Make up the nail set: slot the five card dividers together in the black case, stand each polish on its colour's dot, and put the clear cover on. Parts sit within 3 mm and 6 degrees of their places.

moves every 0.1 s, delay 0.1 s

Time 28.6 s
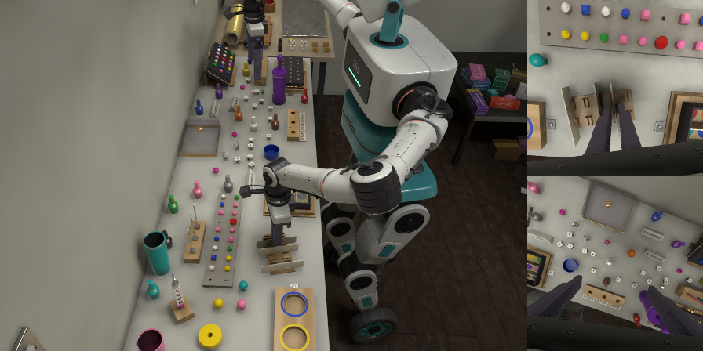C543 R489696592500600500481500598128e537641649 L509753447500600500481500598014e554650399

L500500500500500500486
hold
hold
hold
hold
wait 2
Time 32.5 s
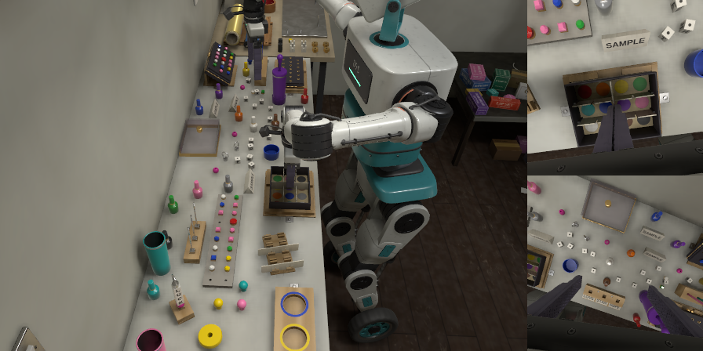C543 R489696592500600500481500598128e537641649 L520749501500600500502500600001e526648434

L500506500
hold
hold
L500501500500500500513
hold
hold
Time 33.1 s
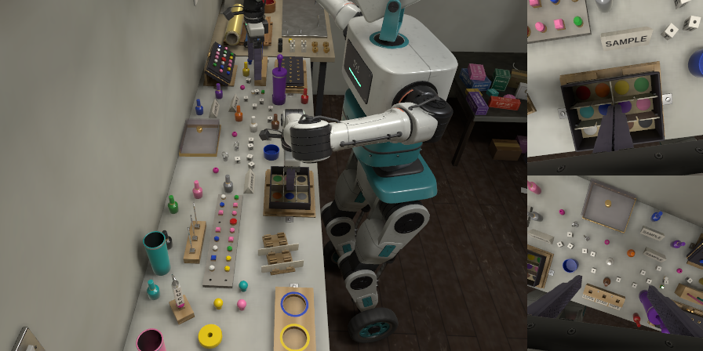C543 R489696592500600500481500598128e537640649 L520752501500600500502500600001e526650435

hold
hold
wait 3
L500488500
L499476498
L498466489500498500500e510476485
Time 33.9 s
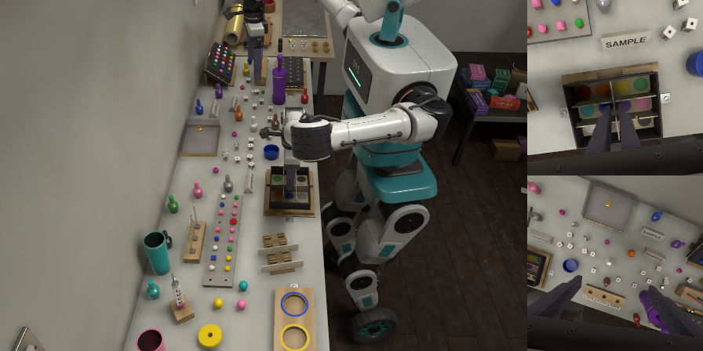C543 R489696592500600500481500598128e537641649 L520748501500600500502500600014e526649434

L496464477500496500500e516475476
L494473463500496500500e523482464
L492486452500495499500e528491458
L491495446499495499500
L490499445499496500500
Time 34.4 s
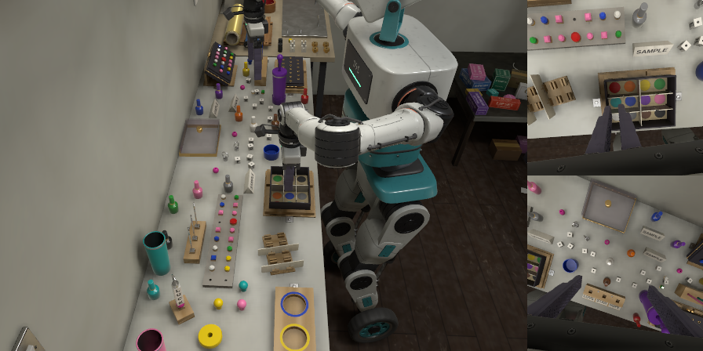C543 R489696591500600500481500598128e537641649 L517735480500600500494500600014e540639414

L490501446499495500500
L490501446500495500500
L490501446500495500500e533503474
L491504448499495500500
L492511456499496500500
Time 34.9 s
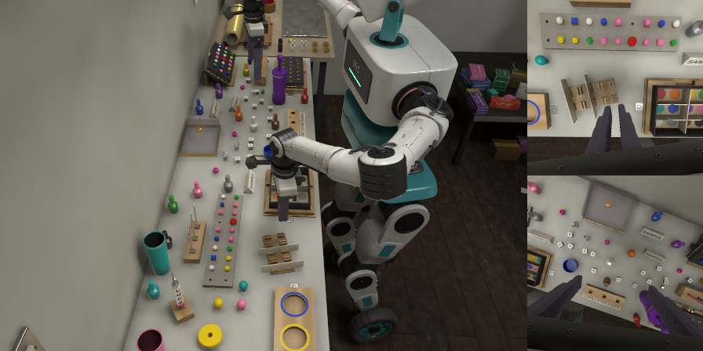C543 R489696591500600500481500598128e537641649 L512735453500600501485499599014e556641400

L494519466499497500500
L496521480499497500500
L498519491
L500511498
L500503500
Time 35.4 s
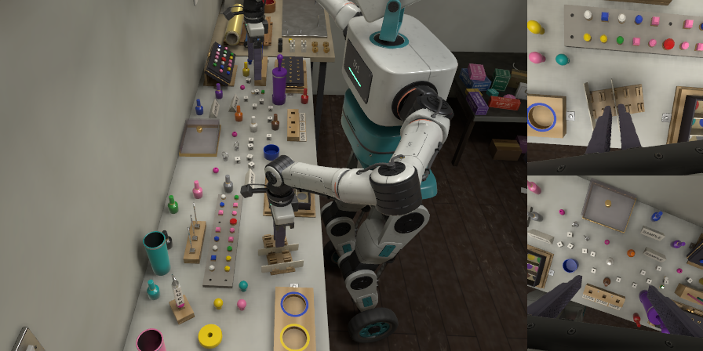C543 R489696592500600500481500598128e537640649 L510745440501600500481500598014e562646395

hold
hold
L499509501
L499517501
L500518500
L500514500
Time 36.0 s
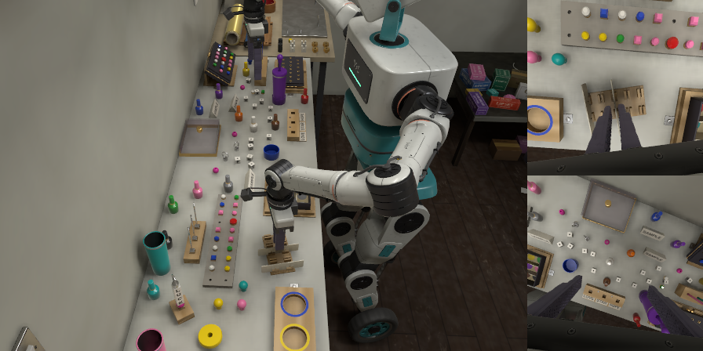C543 R489696592500600500481500598128e537640649 L510749440500600500481500598014e561648396

L500508500
hold
hold
L500500501500500500486
hold
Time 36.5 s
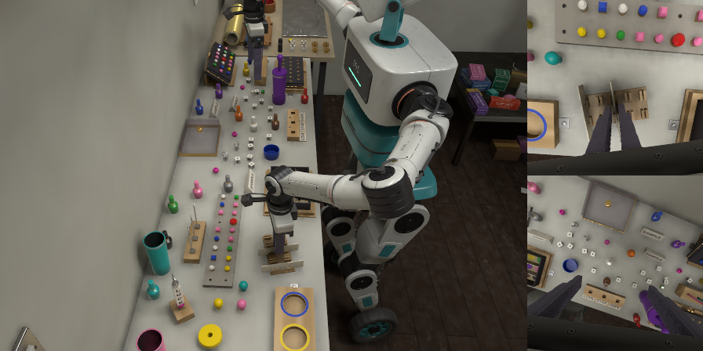C543 R489696592500600500481500598128e537640649 L510753440500600500481500598014e560650396

L500500500
hold
hold
hold
hold
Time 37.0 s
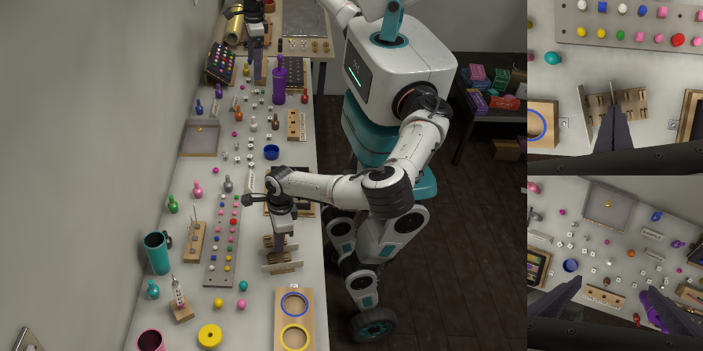C543 R489696592500600500481500598128e537640649 L510753440500600500481500598001e560650396

hold
L500492500
L500482500
L500471502
L501465507500502500500
L504464520500503500500
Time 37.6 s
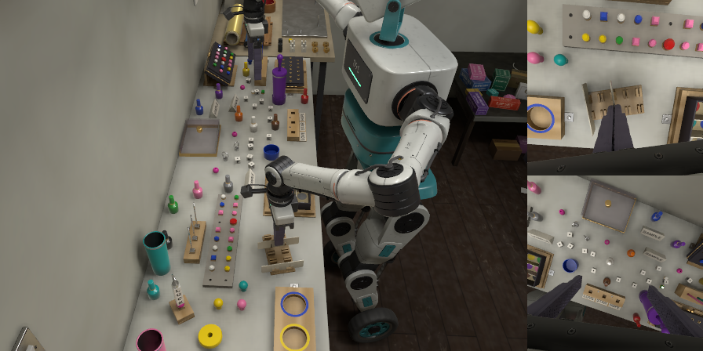C543 R489696591500600500481500598128e537640649 L510743441500600500481500598001e562647395

L505467534500504500500
L507478545500504499500
L508489551500504499500e469487524
L509497553500504500500
R500500500 L509500554500504500500
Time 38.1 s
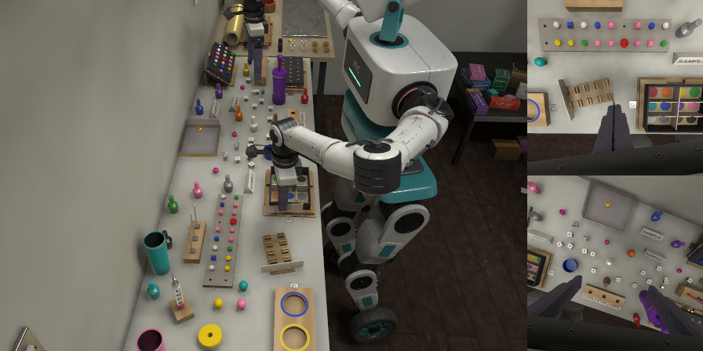C543 R489696592500600500481500598128e537641649 L514731466500600499489501599001e550639405

L509500555501504500500
L509500554501504500500
L508500553501504500500e470497542
L508501553501504500500e473497544
L508503550501504500500
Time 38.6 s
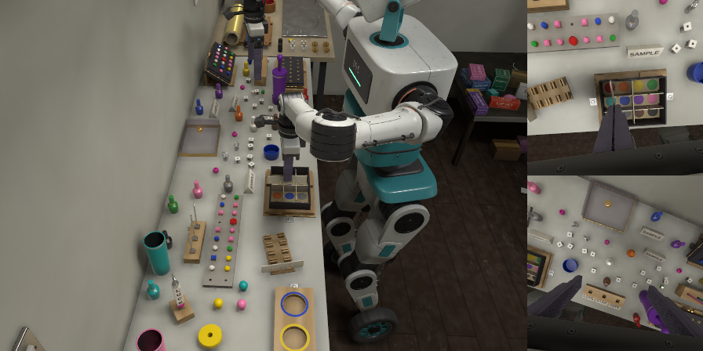C543 R489696591500600500481500598128e537640649 L517731493500600499496501600001e535637422

L507506544501504500500
L505513532501503500500
L503519521501502500500
L501519510
L500516503500501500500
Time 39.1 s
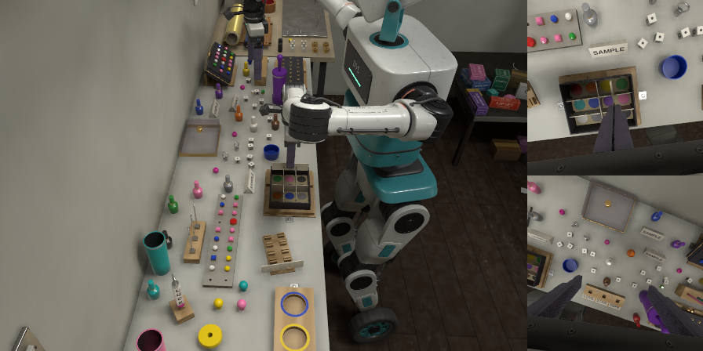C543 R489696592500600500481500598128e537641649 L520738511500600500502500600001e524642442

L500509500
hold
hold
L500503500
L500506500
L500509500
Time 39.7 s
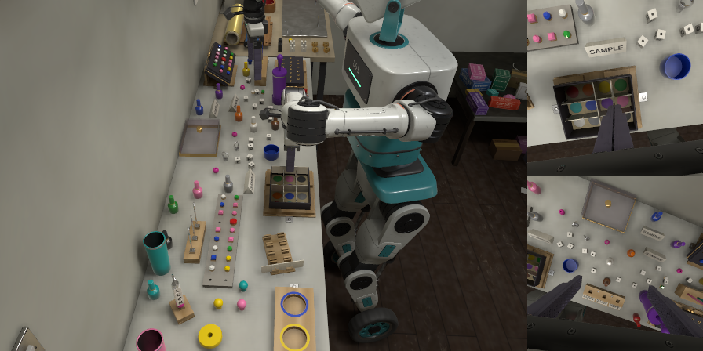C543 R489696592500600500481500598128e537641649 L520741511500600500502500600001e523644443

L500510499
L500511499
L500511500
L500511501
L500511500
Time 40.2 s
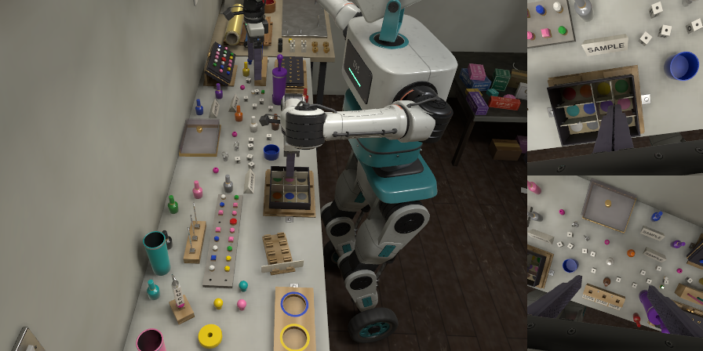C543 R489696592500600500481500598128e537641649 L520747511500600499502501600001e523648444

L500511499
L500509500
L500506500
L500502500
hold
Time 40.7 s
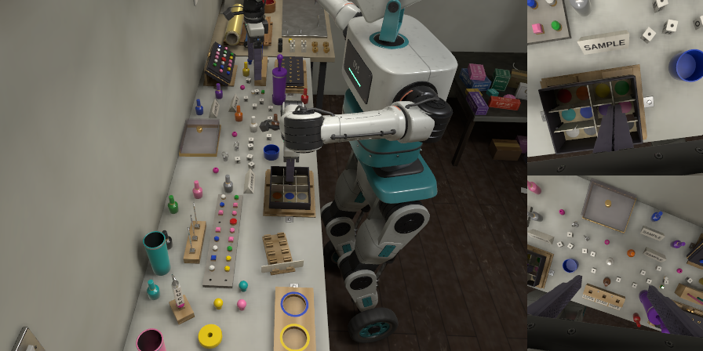C543 R489696592500600500481500598128e537641649 L520752511500600499502501600001e522651444

hold
L500501500501500500513
Le500496502
L500501500500500500500
L500500500
hold
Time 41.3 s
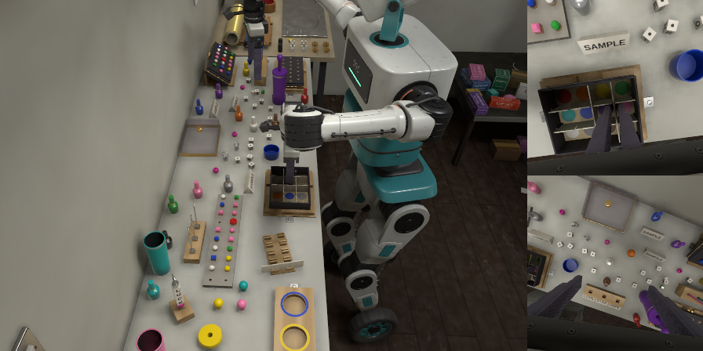C543 R489696592500600500481500598128e537640649 L520752511500600500502500600014e522649445

hold
hold
L500489500
L500476498
L498467489500499500500
L497465477500497500500
